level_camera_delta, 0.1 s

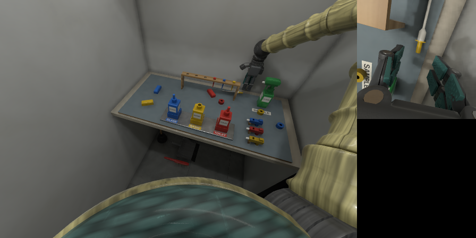R 450 546 759, 1 100 0, 36 0 93, 56. Camera 643, 0 76 65, 100 0 0

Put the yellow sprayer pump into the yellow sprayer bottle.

R500506500500498500484
